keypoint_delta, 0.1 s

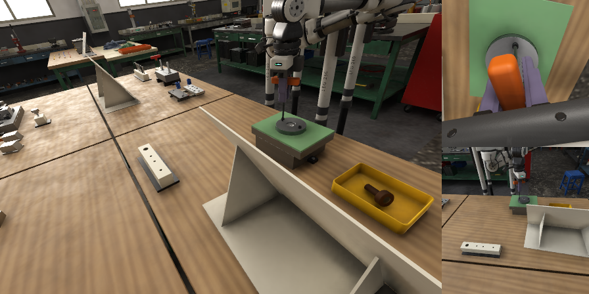R 161 254 611, 1 100 0, 54 0 84, 17. Base. Camera 429, -6 56 83, 99 11 0

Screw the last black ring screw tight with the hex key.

R500502501516499510483499487 B500500500
